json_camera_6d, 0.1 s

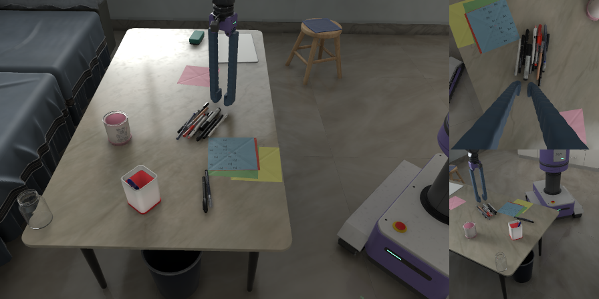R -7 -195 1298, -1 74 67, -89 -31 32, 22. Camera 1264, 1 -74 -68
{"arm": {"position": [-0.007, -0.195, 1.298], "rotation": [-0.448, 0.600, -0.663, -0.894, -0.309, 0.324], "gripper": 0.022}}

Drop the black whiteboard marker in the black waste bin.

{"arm": {"position": [-0.007, -0.188, 1.307], "rotation": [-0.449, 0.603, -0.660, -0.894, -0.311, 0.324], "gripper": 0.022}}
